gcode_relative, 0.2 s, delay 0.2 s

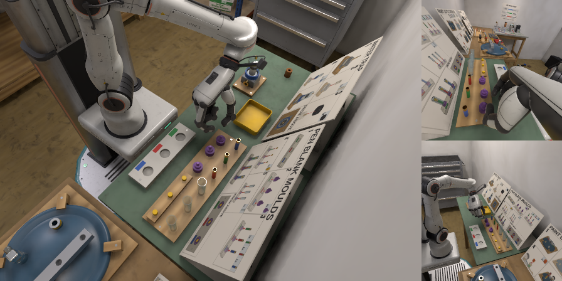R 437 91 71, 39 -20 -90, -42 -91 1, 11, tips 25 43 155, 25 89 157, 9 62 105, -14 57 94, -31 55 85. Camera 673 -351 802, -27 45 -85, 81 58 6

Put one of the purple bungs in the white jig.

G91 G1 X4.4 Y-1.8 Z-4.5 A0.0 B0.0 C0.0 S11.0
